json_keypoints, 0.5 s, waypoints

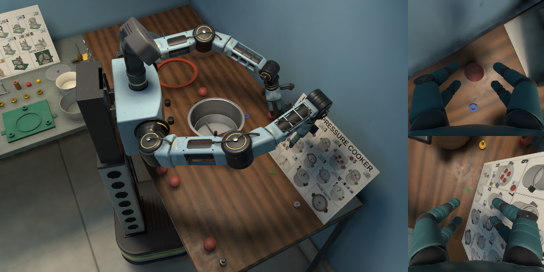R 584 -211 231, -11 17 -98, 85 53 0, 53, tips 19 -34 131, 19 35 131, -19 34 131, -19 -34 131. L 638 72 82, 25 -7 -96, -26 -97 0, 56, tips 19 36 131, 19 -36 131, -19 -36 131, -19 36 131. Base. Camera 85 -952 1282, 13 61 -78, 98 -21 0
{"right": {"points": [597.4, -231.9, 348.5, 553.5, -230.0, 231.1, 615.2, -191.9, 231.1], "thumb": [18.6, -34.2, 131.2], "index": [18.6, 34.5, 131.1], "middle": [-18.6, 34.0, 131.5], "ring": [-18.6, -34.3, 131.2]}, "left": {"points": [607.5, 80.0, 197.7, 628.0, 35.4, 81.8, 648.0, 108.7, 82.1], "thumb": [18.6, 36.1, 131.3], "index": [18.6, -36.1, 131.4], "middle": [-18.6, -36.0, 131.4], "ring": [-18.6, 36.1, 131.1]}, "base": [0.0, 0.0, 0.000]}

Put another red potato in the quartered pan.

{"right": {"points": [597.2, -231.7, 348.7, 553.3, -230.0, 231.3, 615.2, -191.7, 231.2], "index": [18.6, 35.0, 131.3], "middle": [-18.6, 34.2, 131.5], "ring": [-18.6, -34.2, 131.2]}, "left": {"points": [619.7, 80.9, 152.6, 640.9, 36.2, 36.8, 660.8, 109.7, 37.1], "thumb": [18.6, 36.3, 131.3], "index": [18.6, -36.4, 131.4], "middle": [-18.6, -36.4, 131.4], "ring": [-18.6, 36.4, 131.3]}, "base": [-0.1, 0.0, 0.000]}
